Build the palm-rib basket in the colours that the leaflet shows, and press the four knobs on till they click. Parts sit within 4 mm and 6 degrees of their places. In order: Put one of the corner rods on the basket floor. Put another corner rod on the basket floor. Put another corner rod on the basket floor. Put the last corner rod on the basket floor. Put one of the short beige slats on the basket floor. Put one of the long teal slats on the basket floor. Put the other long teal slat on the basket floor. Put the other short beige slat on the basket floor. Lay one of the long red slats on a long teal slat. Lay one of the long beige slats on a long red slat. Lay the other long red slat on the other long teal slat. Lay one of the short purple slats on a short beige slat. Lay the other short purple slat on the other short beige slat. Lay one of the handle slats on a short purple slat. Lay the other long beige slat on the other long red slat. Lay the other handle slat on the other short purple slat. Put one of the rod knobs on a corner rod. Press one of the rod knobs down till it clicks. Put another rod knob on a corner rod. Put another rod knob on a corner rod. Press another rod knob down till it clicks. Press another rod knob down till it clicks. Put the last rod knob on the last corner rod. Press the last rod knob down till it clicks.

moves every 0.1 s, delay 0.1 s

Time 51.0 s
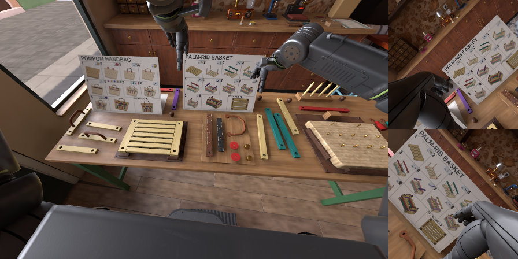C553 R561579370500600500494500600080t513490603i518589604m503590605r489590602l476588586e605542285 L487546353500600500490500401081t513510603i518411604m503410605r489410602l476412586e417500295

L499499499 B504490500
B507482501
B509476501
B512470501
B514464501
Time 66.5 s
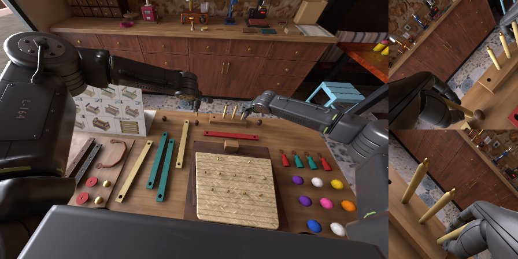C553 R562629372501600500497500600006t512529604i518549606m504547605r490543602l477544592e602563287 L499605362500600500473500404006t513472605i517452606m503455605r490459602l477458592e425534317

R499489499m500499500r500499500l500499500 L488499496t500497499i500503499
R499477499t501505499i500494498 L476498493500501500500
R498461498500499500500 L457497488500503500500e460496485
R495449496500496500500 L440496484500505500500e446495476
R485438488500493500500 L428495480500506500500e432498465
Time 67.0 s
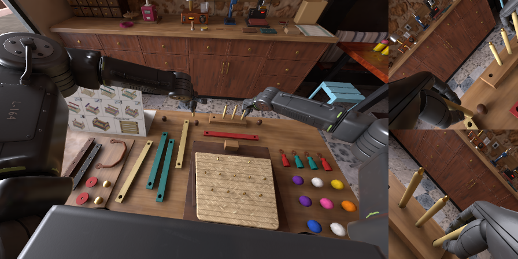C553 R562623371500600500497500600006t512528604i518548606m504546605r490542603l477544592e603561286 L493605360500600500472500404006t512472605i518452606m503455605r490459602l477458592e418534315

R474432479500489500500t502507498 L421495478500507500500e427501455
R459439467500487500500 L418495476500508500500e424513445
R446454457500485500500 L417495476500509500500e428519437
R436473449499484500500 L417496476499509500500e433529430
R430487446499483500500 L417495477499509500500
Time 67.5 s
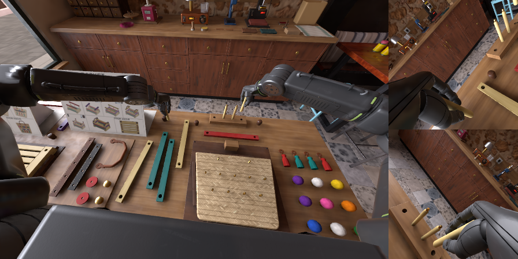C553 R549598361501600501481499598005t512529604i518548606m504546605r490542602l477543592e606550284 L459603352500600501461501408006t512472605i518452606m503455605r490459602l477458592e384538291

R426497447499482500500 L417495477500509501500
R423502451499482501500 L417495477500509501500
R420504456499481501500 L418496477500509501500
R417505461499481501500 L418496478500509500500
R415504468500482501500e447498537 L422498478500508500500e491520458
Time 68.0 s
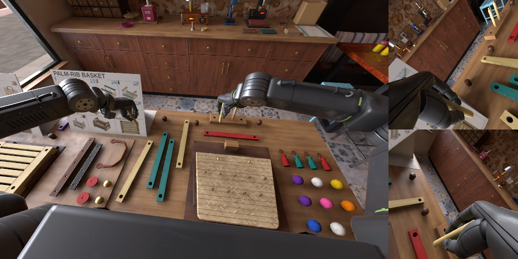C553 R518597342501600501457500590005t512529604i518548606m504546605r490542602l477543592e596551294 L426601343500600500450501413006t512472605i518452606m503455605r490459602l477458592e369552260

R414504474500483501500e439498538 L428501480500506500500e496523453
R413503479500483501500e432498533 L445508483500505501500e499519469
R413504483500484501500e427503530 L463512488
R415506486500486501500e426505524 L482512493
R422509488500488501500e429507517
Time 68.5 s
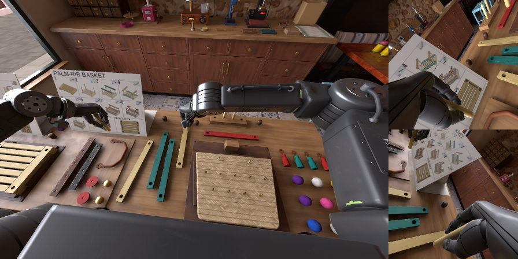C553 R483599333501600500437500578005t512529604i518548606m504546605r490542602l477543592e570550307 L402604337500600501444501417006t512472605i518452606m503455605r490459602l477458592e368559247

R440514490500491501500
R460517492500494501500 L500499499
R480514495
R492507498501498501500
hold
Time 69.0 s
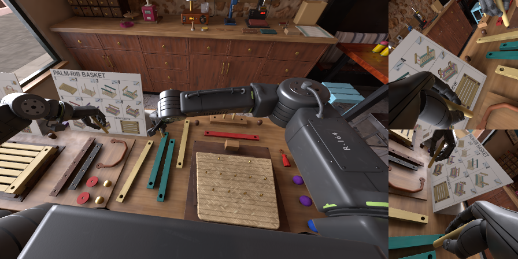C553 R463604330501600499429501571005t512529604i518548606m504546605r490542602l477543592e555554310 L401605337500600500443500418006t512472605i518452606m503455605r490459602l477458592e368559246

R500500499
Rt503506499i499494498
hold
hold
hold
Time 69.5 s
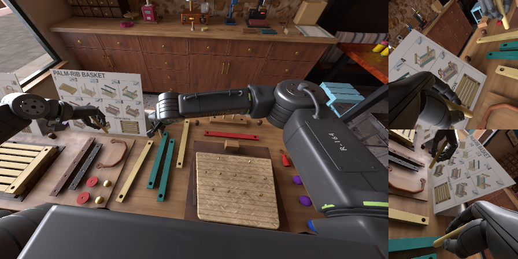C553 R462605330500600500429500570006t513529605i518548606m504546605r490542602l477543592e555554310 L401605337500600500443500418006t512472605i518452606m503455605r490459602l477458592e368559246

R502500499t501505498i500495498 L503499499
R503500499t501504499
L503499499
R502499499t501506498i499494498
hold
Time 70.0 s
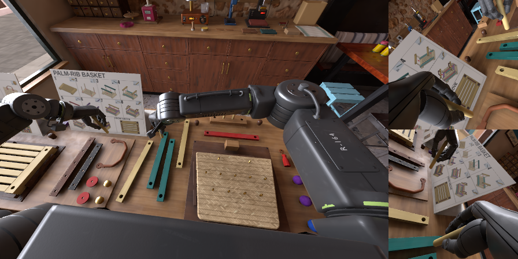C553 R463605330500600500429500570006t513528605i518548605m504546605r490542602l477543592e555554310 L401605337500600500443500418006t512472605i518452606m503455605r490459602l477458592e368559247

Rt501507498i499494498m500499499r500499500l500499500
Ri500493498
B500501500
B498504500
B495510500
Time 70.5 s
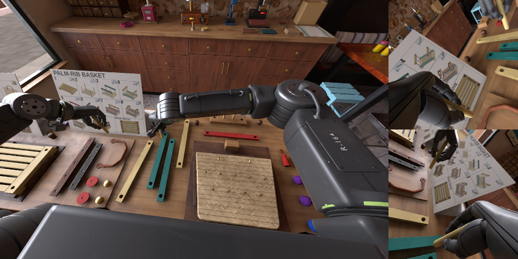C553 R463605330500600500429500570005t513529604i518548606m504546604r490541602l477543592e555554310 L401605337500600500443500418006t512472605i518452606m503455605r490459602l477458592e367559246

B492517500
B490524500
B488530499
B485535499
B482540499
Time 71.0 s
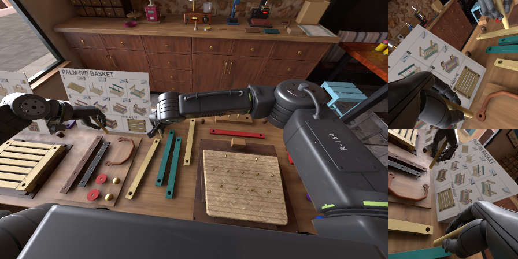C553 R462605330500600500429500570005t513529604i518548606m504546604r490541602l477543592e553554309 L401605337500600500443500418006t512472605i518452606m503455605r490459602l477458592e365559246

B480545500
B479550499
B477554499
B476557499
B474559499
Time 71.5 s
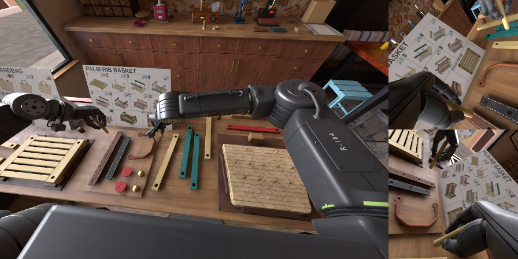C553 R462605330500600500429500570005t513529604i518548606m504546604r490541602l477543592e555554310 L401605337500600500443500418006t512472605i518452606m503455605r490459602l477458592e367559247

B473562499
B472564499
B472565499
B472565499
B472565499
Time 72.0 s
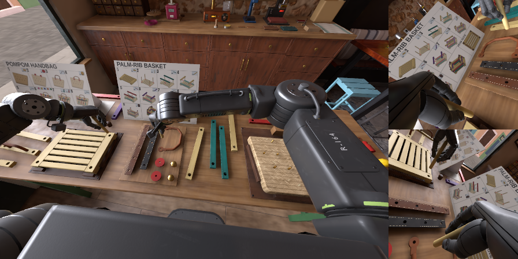C553 R462605330500600500429500570005t513529604i518548606m504546604r490541602l477543592e552554309 L401605337500600500443500418006t512472605i518452606m503455605r490459602l477458592e364559246

B472564499
B473562499
B474560500
B475557500
B477554499
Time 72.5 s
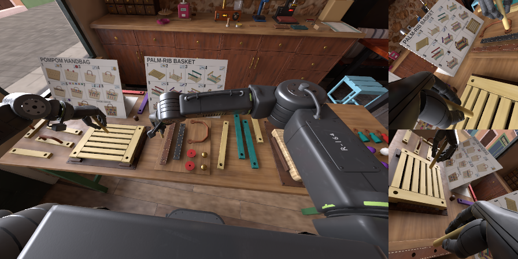C553 R463605330500600500429500570005t513529604i518548606m504546604r490541602l477543592e553554309 L401605337500600500443500418006t512472605i518452606m503455605r490459602l477458592e365559246

B479550499
B480546499
B482541499
B485535499
B487529500
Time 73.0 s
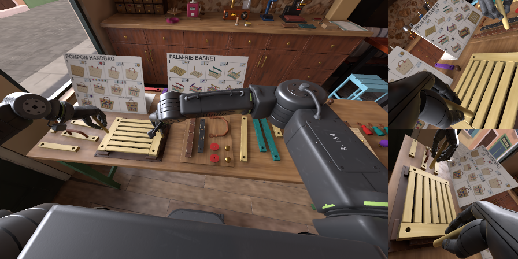C553 R463605330500600500429500570005t513529604i518548606m504546604r490541602l477543592e555554310 L402605337500600500443500418006t512472605i518452606m503455605r490459602l477458592e367559247

B490524500
B493518500
B495511500
B497505500
hold
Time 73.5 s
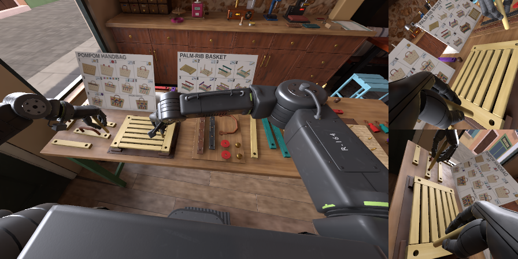C553 R463605330500600500429500570005t513529604i518548606m504546604r490541602l477543592e557554310 L402605337500600500443500418006t512472605i518452606m503455605r490459602l477458592e369559247

hold
hold
hold
hold
hold
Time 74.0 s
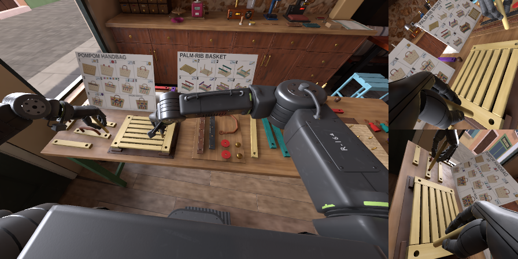C553 R463605330500600500429500570005t513529604i518548606m504546604r490541602l477543592e555554310 L401605337500600500443500418006t512472605i518452606m503455605r490459602l477458592e368559247

hold
hold
R501507498 L501507498
R500516498 L500516497
R499528497 L499528496
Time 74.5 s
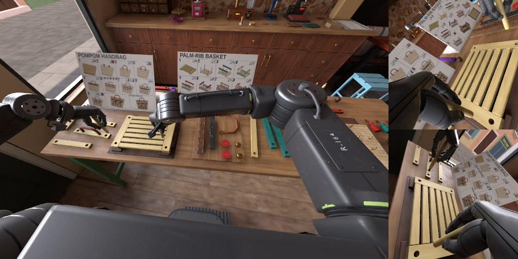C553 R463606330500600500429500570005t513529604i518548606m504546604r490541602l477543592e555555310 L401606337500600500443500418006t512472605i518452606m503455605r490459602l477458592e368559247

R499535496500499500500 L499534495
R500533496 L499533495
R500527496 L499526496
R501516498 L500516497
hold
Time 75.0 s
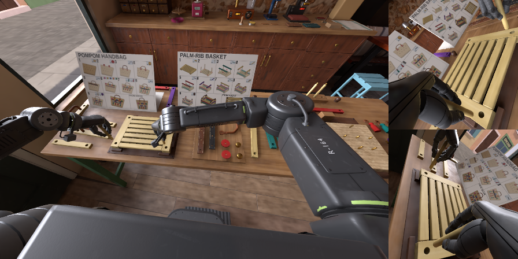C553 R462618329500600500428500569005t513529604i518548606m504546604r490541602l477542592e554563309 L401618335500600500443500418006t512472605i518452606m503455605r490459602l477458592e368558247

R501502499
hold
hold
R501499498
R503500496
R504501494
